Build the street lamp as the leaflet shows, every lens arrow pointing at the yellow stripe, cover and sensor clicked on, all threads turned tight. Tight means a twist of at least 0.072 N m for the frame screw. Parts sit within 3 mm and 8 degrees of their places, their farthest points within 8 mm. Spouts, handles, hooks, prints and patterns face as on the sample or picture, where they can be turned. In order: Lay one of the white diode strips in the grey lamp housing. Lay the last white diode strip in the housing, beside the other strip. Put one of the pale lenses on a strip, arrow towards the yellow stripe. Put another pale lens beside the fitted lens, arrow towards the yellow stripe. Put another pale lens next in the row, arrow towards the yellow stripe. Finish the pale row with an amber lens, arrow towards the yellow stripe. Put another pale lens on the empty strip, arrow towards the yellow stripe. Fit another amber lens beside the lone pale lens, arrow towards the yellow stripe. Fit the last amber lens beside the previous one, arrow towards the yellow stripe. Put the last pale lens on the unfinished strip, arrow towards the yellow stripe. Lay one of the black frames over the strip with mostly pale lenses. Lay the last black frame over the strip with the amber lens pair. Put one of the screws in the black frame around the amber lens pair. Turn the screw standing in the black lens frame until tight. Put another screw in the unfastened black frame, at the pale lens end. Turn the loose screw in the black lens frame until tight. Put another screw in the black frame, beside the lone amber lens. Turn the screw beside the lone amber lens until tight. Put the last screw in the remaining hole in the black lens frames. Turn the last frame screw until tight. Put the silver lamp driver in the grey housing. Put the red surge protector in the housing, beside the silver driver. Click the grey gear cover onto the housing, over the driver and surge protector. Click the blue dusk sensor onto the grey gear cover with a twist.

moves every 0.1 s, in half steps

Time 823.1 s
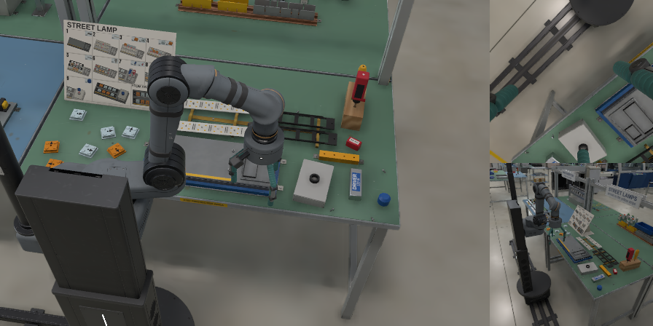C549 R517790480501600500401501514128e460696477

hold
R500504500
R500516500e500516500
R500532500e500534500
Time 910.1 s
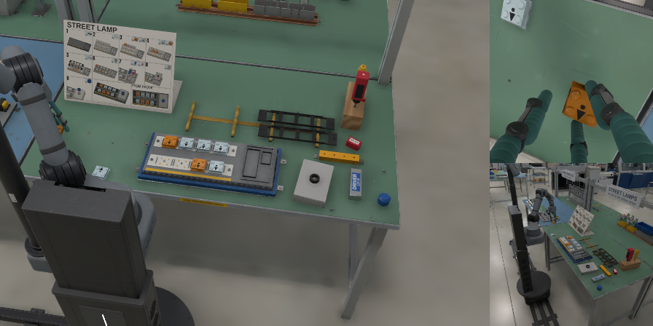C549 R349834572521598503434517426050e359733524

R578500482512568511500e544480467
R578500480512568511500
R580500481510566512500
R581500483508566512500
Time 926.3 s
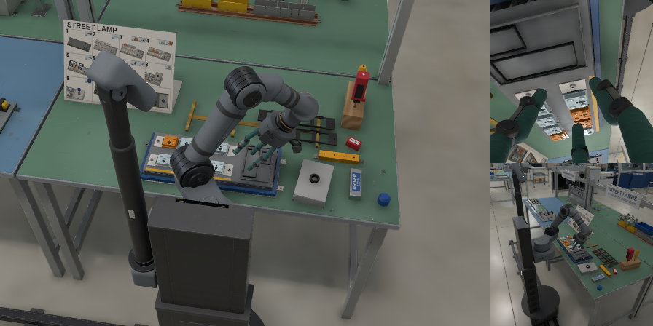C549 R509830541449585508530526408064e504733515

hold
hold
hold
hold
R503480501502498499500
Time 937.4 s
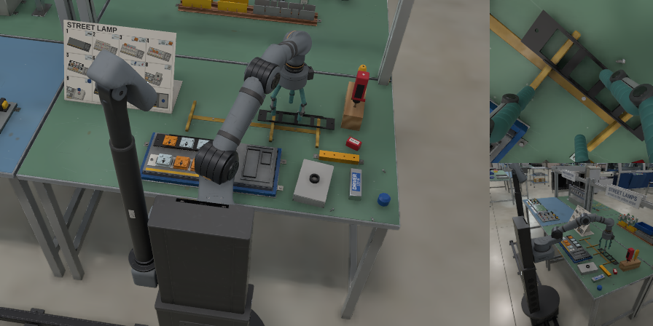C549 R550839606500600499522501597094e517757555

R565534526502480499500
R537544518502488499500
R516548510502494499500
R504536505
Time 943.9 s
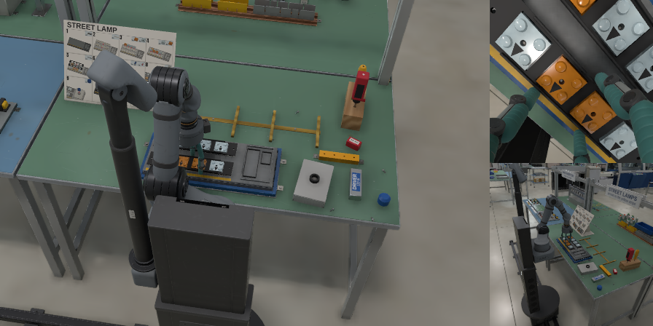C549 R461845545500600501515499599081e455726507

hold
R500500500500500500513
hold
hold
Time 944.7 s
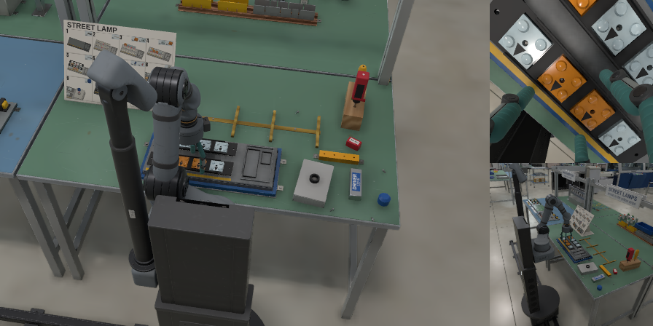C549 R461842545500600501515499599094e455726506

R499450498
R500452500
R500472500
R500492500500500500500
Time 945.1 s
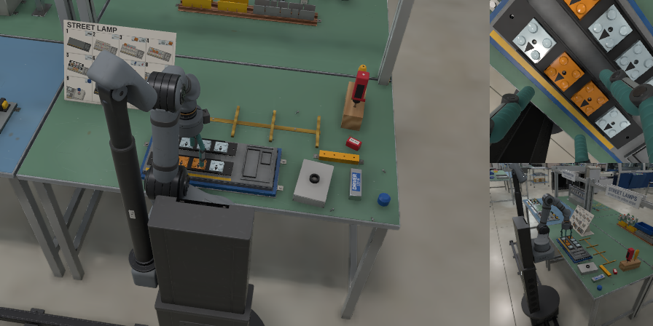C549 R461834545500600502515498599094e454723499

hold
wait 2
B500493500
B500479500
B500464500
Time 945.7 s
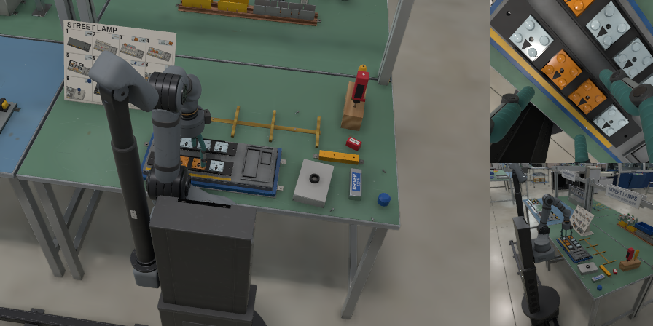C549 R464835545500600502515498599094e457723498

B500452500
B500445500
B499441499
B499441499
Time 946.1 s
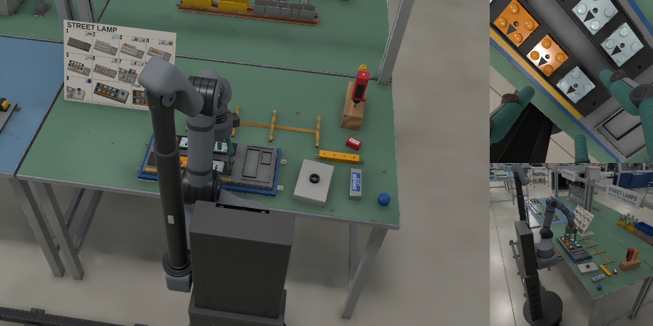C549 R487835541500600502515499599094e480723495

B500446500
B501455500
B500467500
B499481500
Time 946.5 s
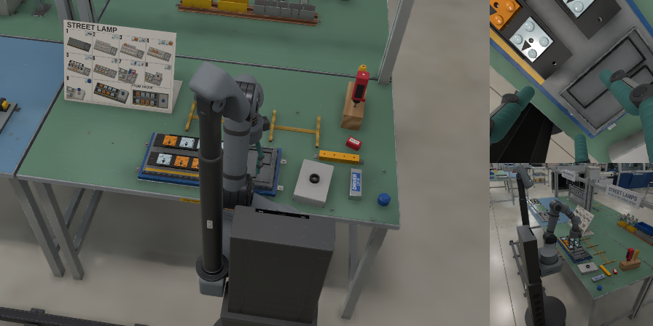C549 R507834539499600502515498599094e501723492

hold
hold
hold
hold
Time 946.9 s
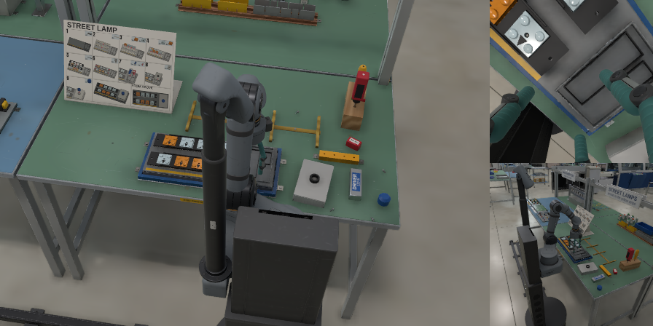C549 R509835538500600502515499599094e502723491

hold
hold
hold
hold
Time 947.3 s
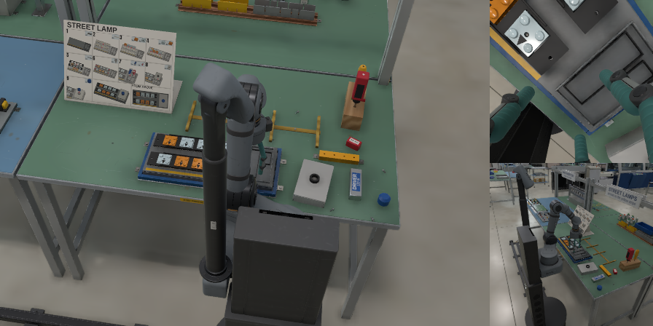C549 R509835538500600502515498599094e502723491

R503478501
R505460511500502500460
R523464539500510500460
R541480573501520497460
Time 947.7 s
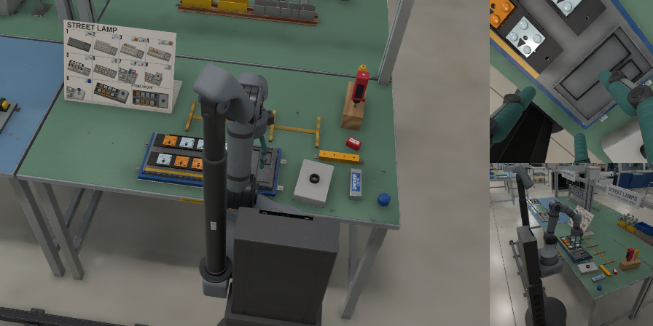C549 R511828542500600502518498598088e503723491

R552494593501524497460
R554500594501524497460
R554500592503524497460
R554500592503524497467
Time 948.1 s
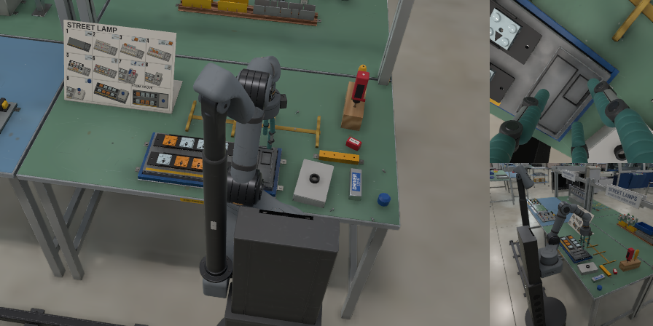C549 R522827562503600502535497594054e510727508

R554500594506524498500
R554500594506524498500
R554500594505526496500
R554500594505526496500
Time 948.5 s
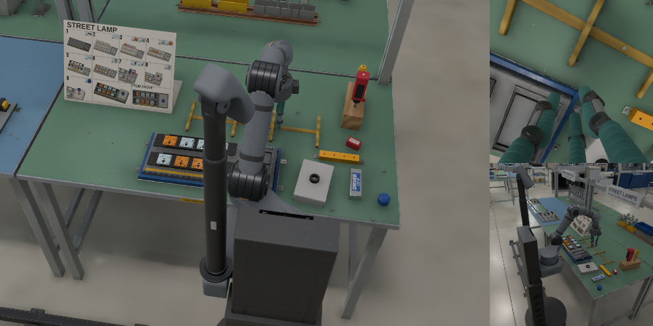C549 R534827582505600503552495585030e518734525

R554500594506524498500
R554500594506524498500
R554500594506524498500
R552502595506524498500
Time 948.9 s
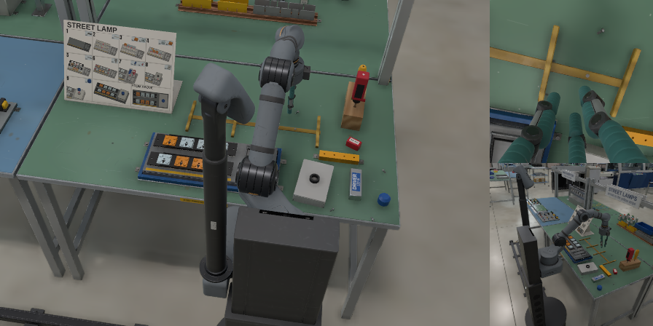C549 R546827602507600504567492574030e527744542

R552502595506524498500
R551504591508522498500
R545518576508518498500
R533536559506514498500
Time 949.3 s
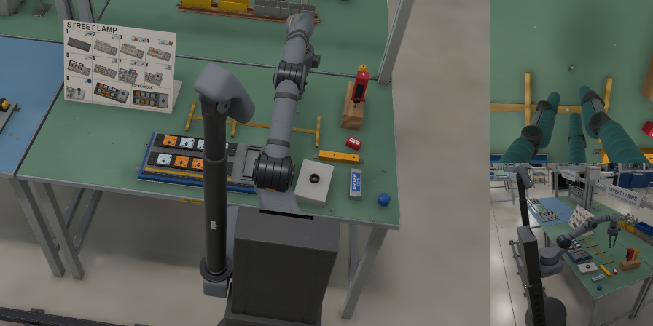C549 R557829620510599506578489562030e539761558

R521552540504510501500
R512560526
R504562513
R500562506
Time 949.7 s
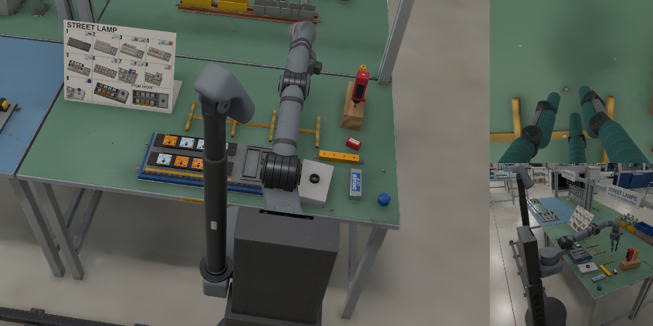C549 R560842626510599507581488558030e543773563

R499558503
R501550502e487526498
R500530500e492518500
hold
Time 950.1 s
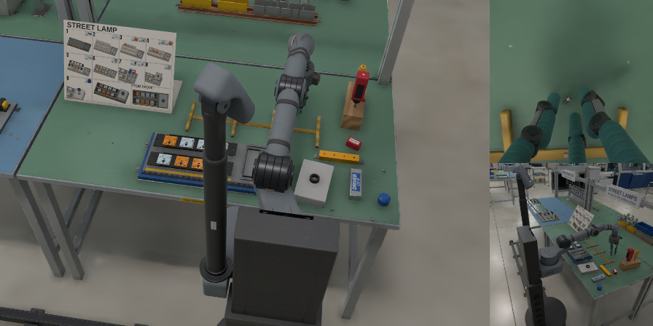C549 R559852626509599507581488558030e540777563

hold
hold
R502502499500500500491
R503502501
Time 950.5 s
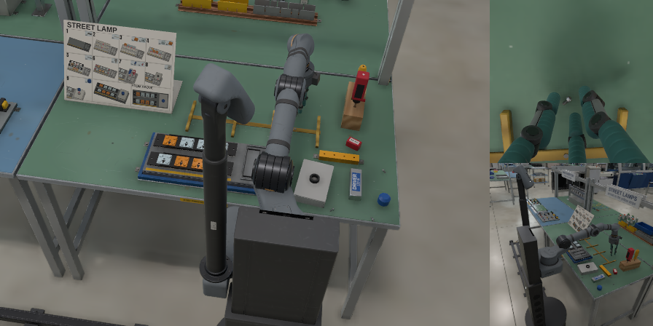C549 R560852626510599507581488558029e540777563

R507504502
R507508502499498498500
R505510503
R501510502
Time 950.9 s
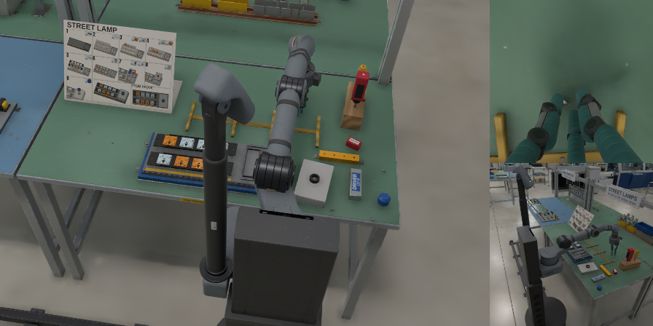C549 R561854627510599507580487559021e541779564

R500510500
R499512498
R500510500
R500510500
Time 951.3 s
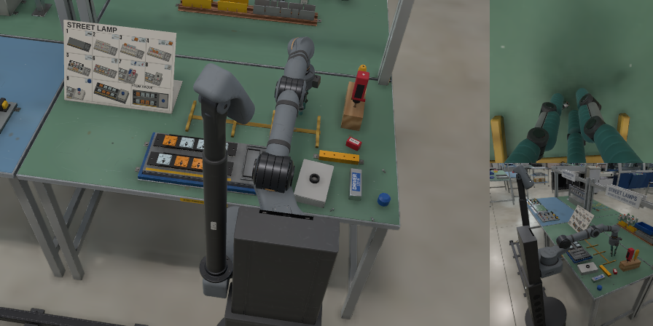C549 R561856627510599507580487559021e541780564

R501508502
R500506500
R500506500
R500500500
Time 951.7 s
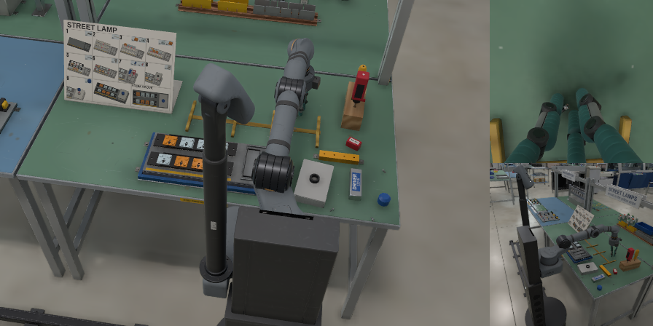C549 R561857627510599507580487559021e541780564

hold
hold
hold
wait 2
R500500500500500500487
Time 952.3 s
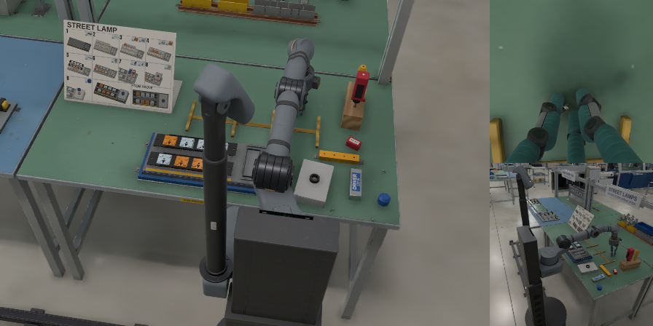C549 R561857627510599507580487559021e541780564

hold
hold
hold
hold
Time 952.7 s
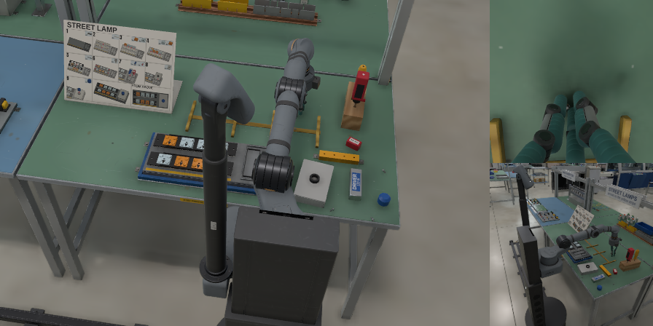C549 R561857627510599507580487559011e541780564

hold
hold
R500498500501500502504
R500484500
R500468500
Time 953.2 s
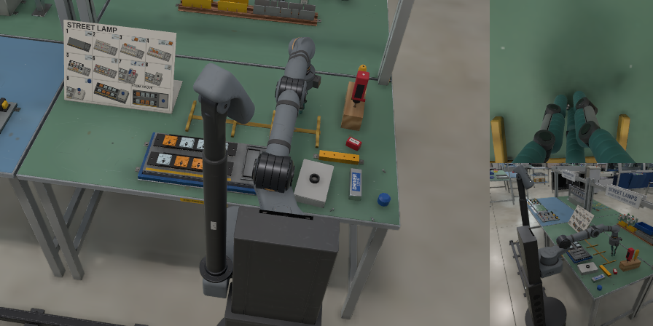C549 R561855627510599508580488559011e541779563

R500446500
R499430498
R500422494
R499426490
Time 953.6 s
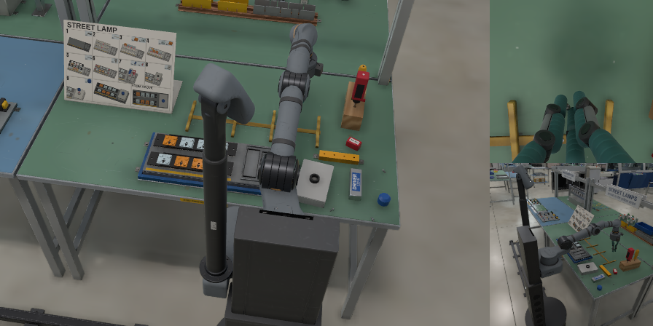C549 R561840626510599508580487559011e543773563

R499442490
R499460490
R500480492
hold
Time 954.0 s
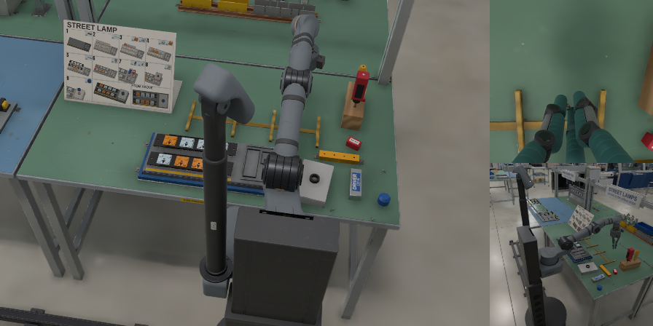C549 R561832624510599508580488559011e544768562

hold
hold
hold
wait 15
B500501500
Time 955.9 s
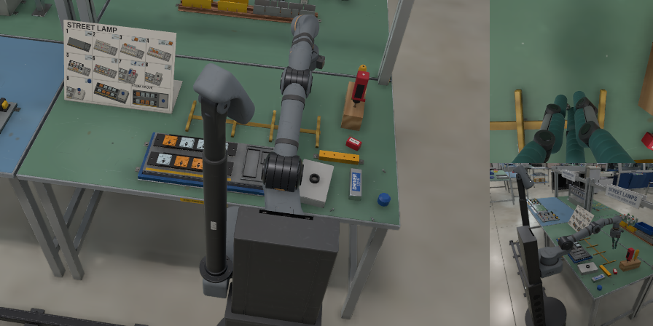C549 R561832624510599507580488559011e544768562

B500508500
B500519500
B500531500
R492500502499500498500 B500542500
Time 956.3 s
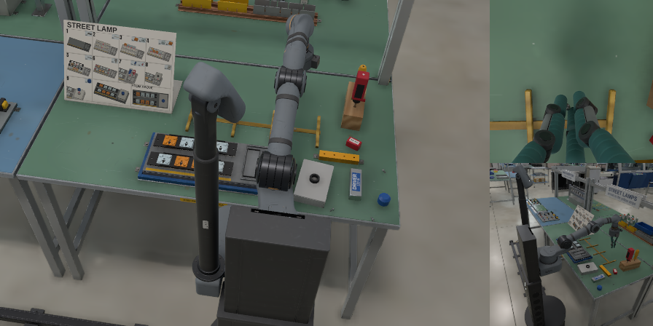C549 R554832625509599507580488559011e537768563

R496500501 B500551500
B500558500
B501562501
B501564501
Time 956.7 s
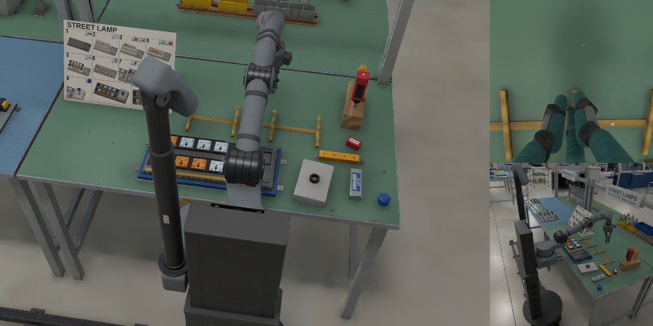C549 R529832629510599507580488559011e513769567

B500564500
B500563500
B500558500
B500551500
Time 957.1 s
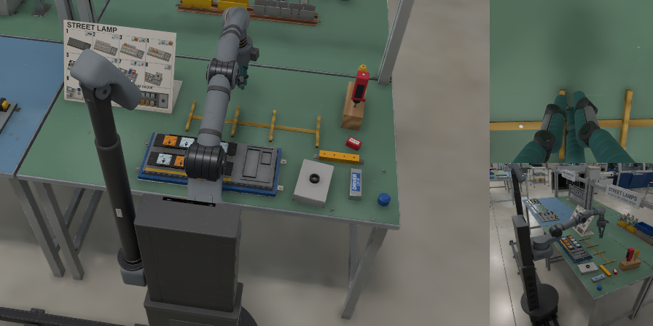C549 R502832633510599507580488559011e485769570

B500542500
B500533500
B500522500
B500510500
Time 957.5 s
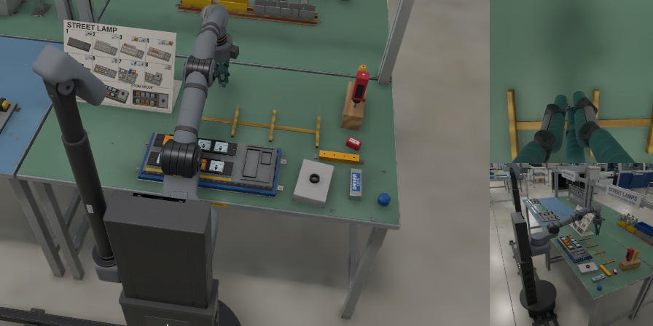C549 R486832635510599507580488559011e470769573

hold
hold
B500501500
hold
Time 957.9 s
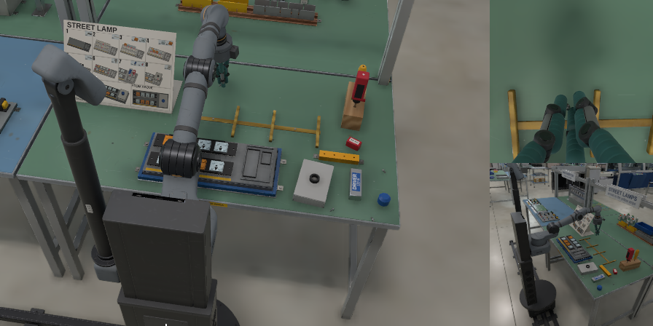C549 R487832635510599507580488559011e470769573

hold
hold
hold
R493500492498484494500
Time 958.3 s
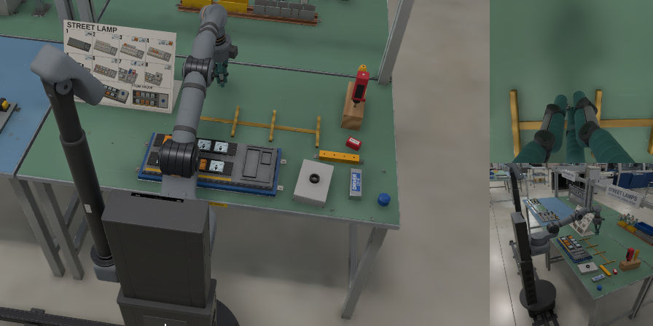C549 R486832635510599507580488559011e470769573

R486498481496464489500
R480496475495452485500
R480496470493446483500
R479498467490438480500
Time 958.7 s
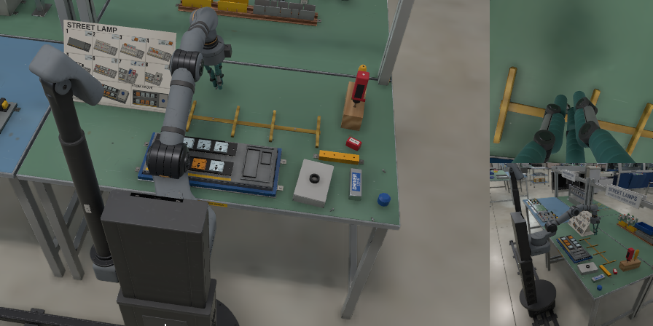C549 R483832631517598508555483582011e460757566

R477498465487434479500
R474496464485432478500
R474496464483432478500
R476498463480434477500
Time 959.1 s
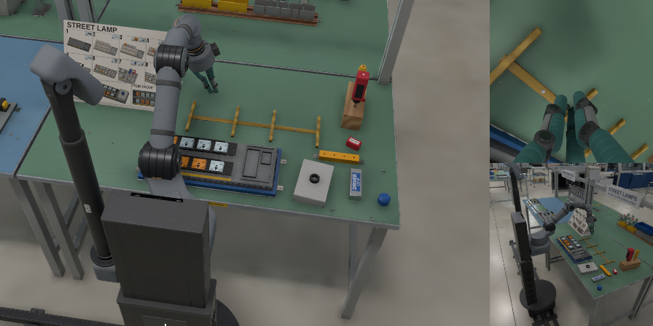C549 R477831623529595511504488599011e450747558

R476498463478434477500
R476496463476434478500
R477496465476436476500
R475496466474438477500
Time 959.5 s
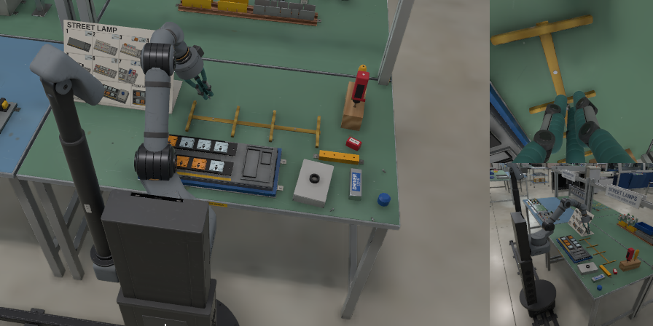C549 R472830615540591513455507589011e442741551

R475496466471440475500
R476496463470440476500
R477496465467440475500
R477498465465442475500
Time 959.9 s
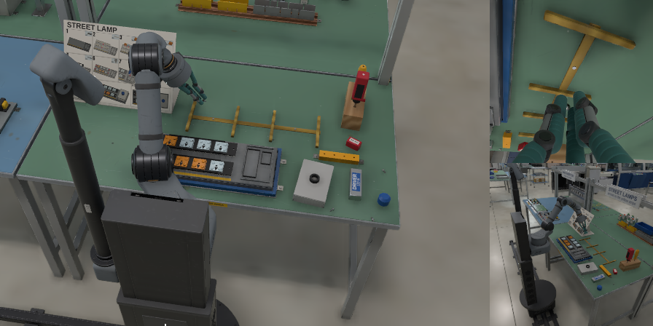C549 R467830608550585514424535555011e435738546

R475498466463442476500
R475496466463444474500
R474494464461444474500
R475496466459446475500
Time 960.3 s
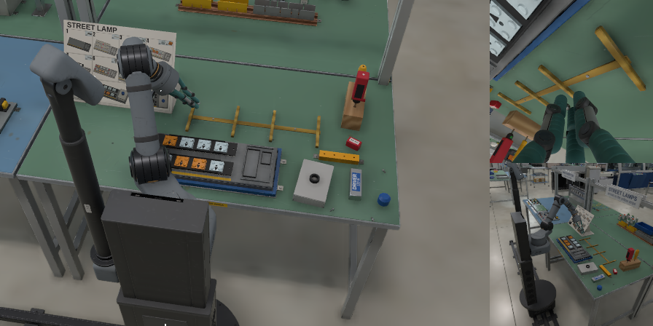C549 R461829600560579516420560506011e428736542

R477496465458448473500
R477496465456450472500
R475496466454450472500
R475496466452452473500
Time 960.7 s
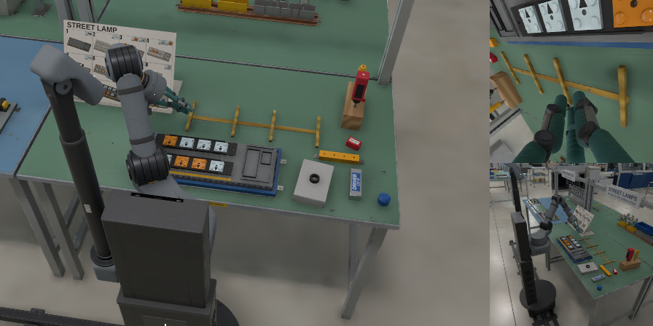C549 R456828593569571517441568456011e421736539

R475496466452454473500
R474496464450454474500
R474496464450456474500
R475496466447458472500
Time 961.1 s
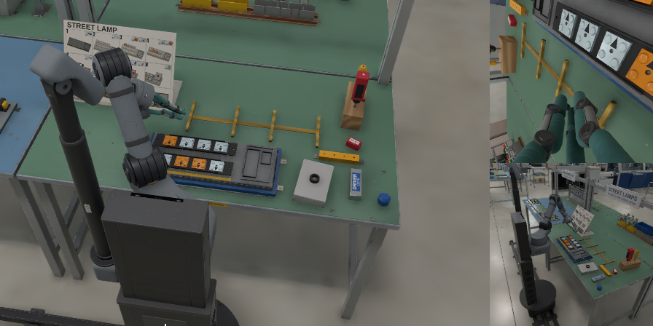C549 R450827585576562518477552418011e413737537

R475496466447460470500
R475496466445462471500
R474496464443464472500
R474496464443466472500
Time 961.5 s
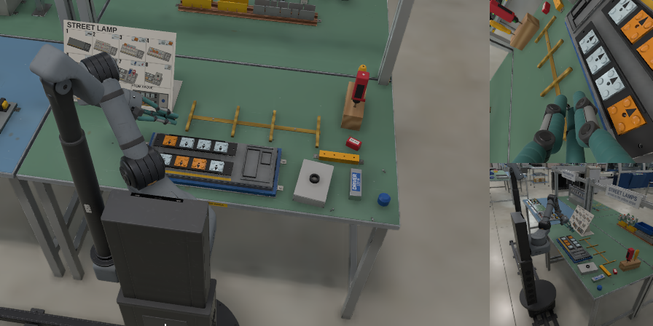C549 R445826577583552518512516402011e404740535

R475496466441466472500
R475496466441468472500
R475496466439470471500
R475496466439472471500
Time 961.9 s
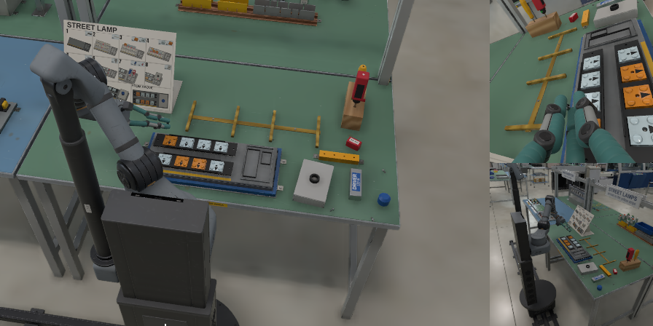C549 R439825570589541519534468412011e395744533

R474496464439474471500
R474496464437476471500
R474496464437478471500
R475500466437480471500
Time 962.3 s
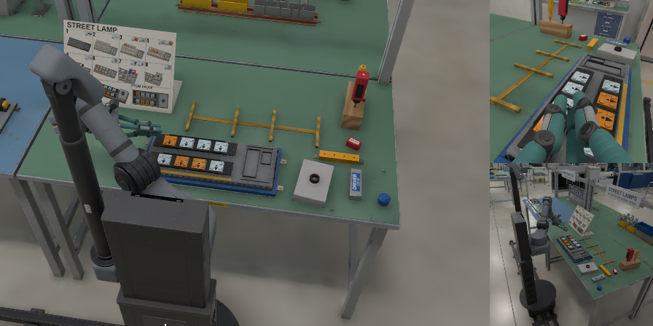C549 R433824562593530520536425445011e386749529

R473504467436482470500
R475514466437486471500
R476526470440488475500
R483544478454490481500
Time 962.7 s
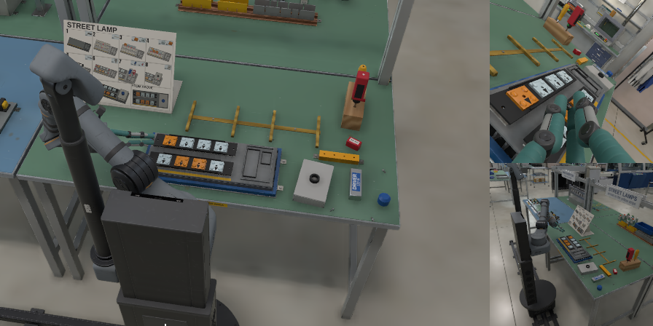C549 R428827554596519520521403490011e376759527

R490558486471494488500
R496558493
R499550498496500501500
R500530500
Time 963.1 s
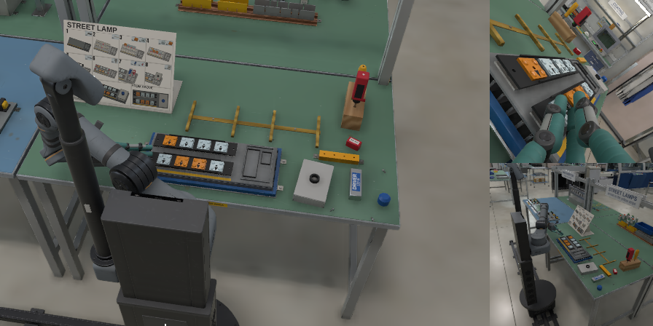C549 R427839552597515520515401503011e370771528

hold
hold
hold
hold
